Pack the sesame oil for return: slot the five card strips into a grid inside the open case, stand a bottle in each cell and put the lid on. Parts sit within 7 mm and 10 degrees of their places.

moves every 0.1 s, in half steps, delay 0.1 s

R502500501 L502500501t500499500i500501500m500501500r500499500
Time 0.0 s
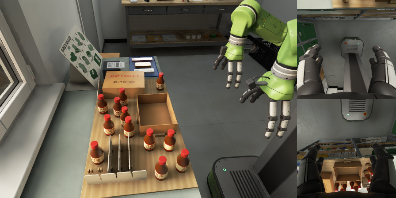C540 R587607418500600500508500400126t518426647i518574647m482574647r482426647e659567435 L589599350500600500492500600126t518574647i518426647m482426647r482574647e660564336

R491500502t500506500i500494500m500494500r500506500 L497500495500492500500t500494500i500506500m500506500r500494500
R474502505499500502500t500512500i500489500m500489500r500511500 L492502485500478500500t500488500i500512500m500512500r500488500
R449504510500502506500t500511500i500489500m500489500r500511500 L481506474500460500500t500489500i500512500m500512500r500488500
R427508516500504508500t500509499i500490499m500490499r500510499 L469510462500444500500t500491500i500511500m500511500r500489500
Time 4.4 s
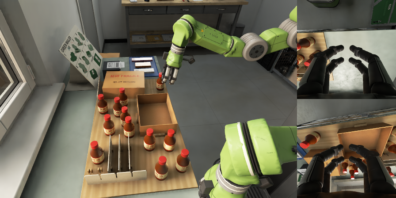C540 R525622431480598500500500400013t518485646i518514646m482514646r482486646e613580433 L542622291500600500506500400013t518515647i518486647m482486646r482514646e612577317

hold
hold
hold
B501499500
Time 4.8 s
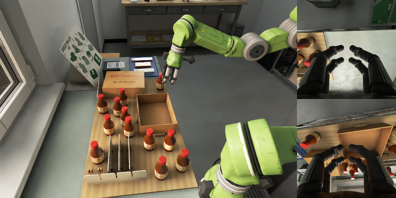C540 R526622431480598500500500400013t518485646i518514646m482514646r482486646e613580433 L542622291500600500506500400013t518515647i518486647m482486646r482514646e612577317

B507495501
B515488502
B524480502
R494504507500500500500 L493500509498500499500 B532474503
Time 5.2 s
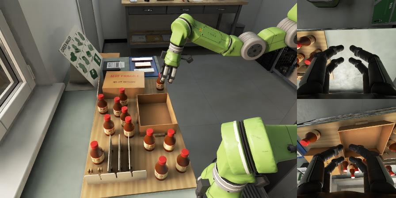C540 R522621433479598500500500400013t518485646i518514646m482514646r482486646e610580435 L539622293500600501506501400013t518515647i518486647m482486646r482514646e609577319

L495500509 B540468503
R496504505 B545464504
B549461505
B551460505
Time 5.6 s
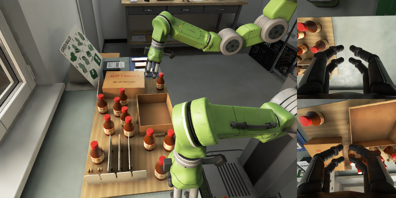C540 R502622445479598500501500400013t518485646i518514646m482514646r482486646e593580446 L520622305500600500507500400013t518515647i518486647m482486646r482514646e593577330

B551459505
B549460505
B547463504
B542466503
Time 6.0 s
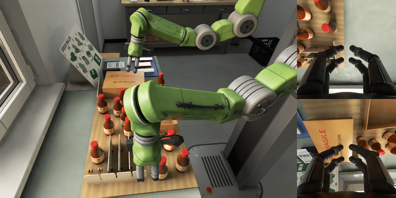C540 R478622457479598500503500400013t518485646i518514646m482514646r482486646e569580460 L499622318500600500509500400013t518515647i518486647m482486646r482514646e571578344

B536471503
B529477503
B520484502
B511491501
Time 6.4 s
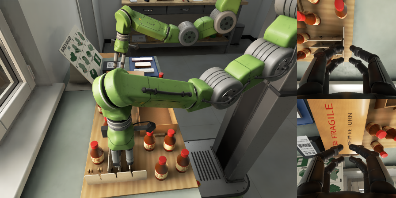C540 R462622467480598499503500400013t518485646i518514646m482514646r482486646e552580470 L484622327501600500510500400013t518515647i518486647m482486646r482514646e555578354

hold
hold
hold
hold
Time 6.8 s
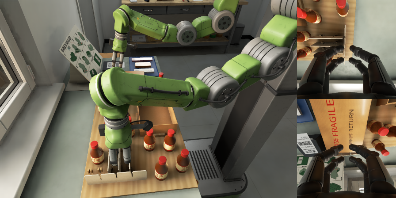C540 R461622467479598500504500400013t518485646i518514646m482514646r482486646e549580472 L483622327500600500510500400013t518515647i518486647m482486646r482514646e552578356

hold
hold
hold
hold
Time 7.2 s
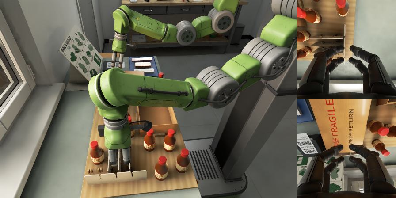C540 R460622467479598500503500400013t518485646i518514646m482514646r482486646e548580472 L482622328500600500510500400013t518515647i518486647m482486646r482514646e552577356

hold
hold
R487506501 L495512505
R468516501 L485530508
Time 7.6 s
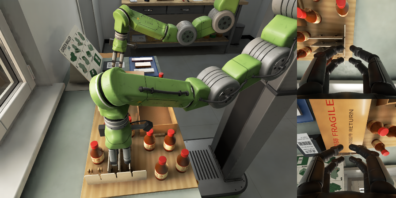C540 R461622467479598500503500400013t518485646i518514646m482514646r482486646e549580472 L483622328500600500510500400013t518515647i518486647m482486646r482514646e552578356

R445528503 L481552507
R429536502 L483568508
R420540502 L490572505
R419542500 L499566502
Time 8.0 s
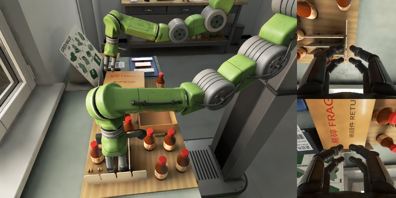C540 R448629467480598500504500400013t518485646i518514646m482514646r482486646e539577472 L479634329501600500510500400013t518515647i518486647m482486646r482514646e550580356

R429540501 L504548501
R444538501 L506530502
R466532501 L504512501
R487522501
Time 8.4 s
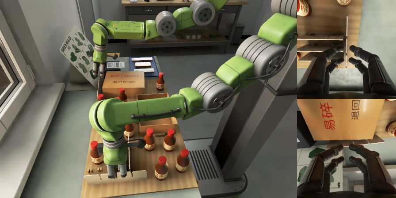C540 R433638467480598500503500400013t518485646i518514646m482514646r482486646e524569471 L478644329501600500510500400013t518515647i518486647m482486646r482514646e551583357

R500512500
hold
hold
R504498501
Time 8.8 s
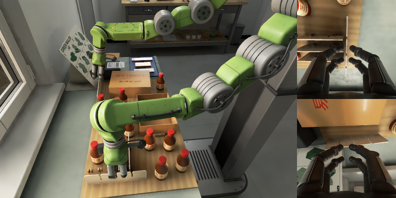C540 R432640467479598500503500400013t518485646i518514646m482514646r482486646e522568471 L479644329500600500510500400013t518515647i518486647m482486646r482514646e551583357

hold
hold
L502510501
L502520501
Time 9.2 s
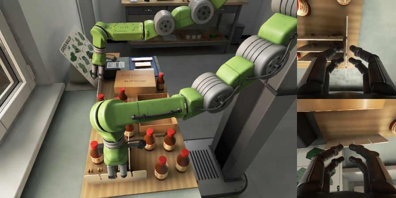C540 R432640467479598500503500400013t518485646i518514646m482514646r482486646e522568471 L478644329500600500510500400013t518515647i518486647m482486646r482514646e551583357

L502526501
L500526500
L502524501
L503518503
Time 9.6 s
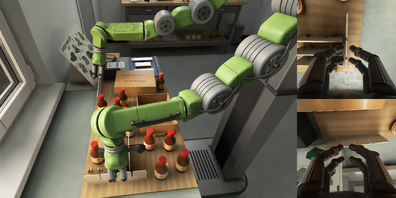C540 R432640467479598500503500400013t518485646i518514646m482514646r482486646e522568471 L478650329501600500510500400013t518515647i518486647m482486646r482514646e550584357

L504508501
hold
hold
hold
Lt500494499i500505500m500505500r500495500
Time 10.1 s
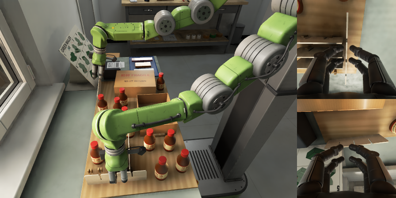C540 R432640467479598500503500400013t518485646i518514646m482514646r482486646e522568471 L478652329500600500510500400013t518515647i518486647m482486646r482514646e551584357

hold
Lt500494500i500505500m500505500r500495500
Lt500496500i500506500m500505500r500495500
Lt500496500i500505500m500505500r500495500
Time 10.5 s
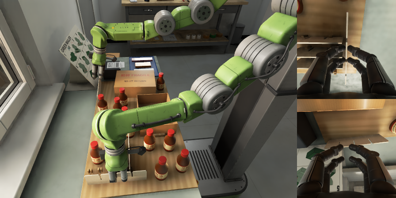C540 R432640467479598500503500400013t518485646i518514646m482514646r482486646e522568471 L478652329500600500510500400002t518508647i518490647m482491647r482509647e551584357

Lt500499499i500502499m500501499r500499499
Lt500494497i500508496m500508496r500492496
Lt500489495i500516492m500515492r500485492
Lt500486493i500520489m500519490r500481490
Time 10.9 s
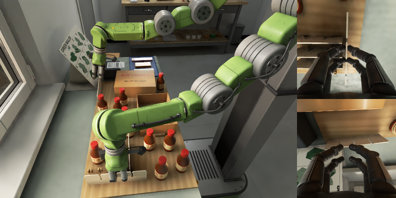C540 R432640467479598500503500400013t518485646i518514646m482514646r482486646e522568471 L478652329500600500510500400000t518507646i518492647m482492646r482507646e551584357

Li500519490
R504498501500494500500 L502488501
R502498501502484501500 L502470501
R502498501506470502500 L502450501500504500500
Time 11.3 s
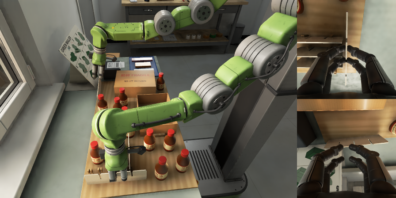C540 R432640467479598499507501400013t518485646i518514646m482514646r482486646e522568471 L478650329500600500510500400000t518506646i518493646m482493646r482507646e551584357

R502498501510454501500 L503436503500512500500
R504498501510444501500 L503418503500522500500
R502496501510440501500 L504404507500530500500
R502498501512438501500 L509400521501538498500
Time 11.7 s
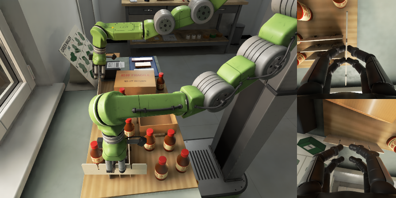C540 R432640467479598498540507409013t518485646i518514646m482514646r482486646e522567472 L478636329499600500498500400000t518506646i518493646m482493646r482507646e551582357

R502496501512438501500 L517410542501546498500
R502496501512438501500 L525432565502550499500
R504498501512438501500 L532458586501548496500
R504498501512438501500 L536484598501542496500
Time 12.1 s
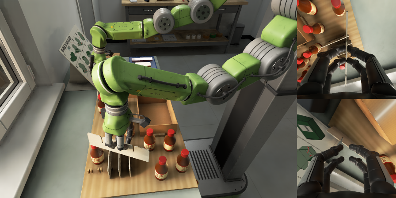C540 R431640467480598498576514437013t518485646i518514646m482514646r482486646e521566472 L482619339499600500466500406000t518506646i518493646m482493646r482507646e553578361

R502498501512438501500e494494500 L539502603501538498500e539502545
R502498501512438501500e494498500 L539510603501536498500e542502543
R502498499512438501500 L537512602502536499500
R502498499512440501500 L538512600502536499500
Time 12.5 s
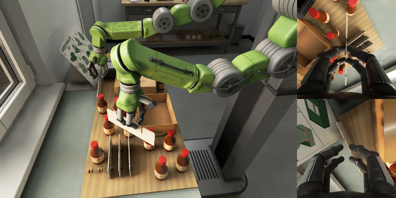C540 R431641467480598497596519479013t518485646i518514646m482514646r482486646e520565472 L490619361500600500441500419000t518506646i518493646m482493646r482507646e562579370

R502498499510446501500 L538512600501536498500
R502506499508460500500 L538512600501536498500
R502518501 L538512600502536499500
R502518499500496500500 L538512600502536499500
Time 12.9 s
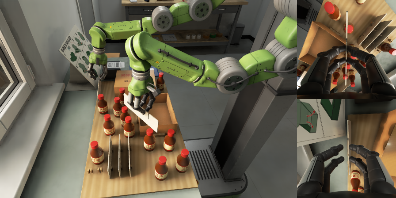C540 R431642467481598497597519514013t518485646i518514646m482514646r482486646e519564472 L497622382500600500422500437000t518506646i518493646m482493646r482507646e570581378

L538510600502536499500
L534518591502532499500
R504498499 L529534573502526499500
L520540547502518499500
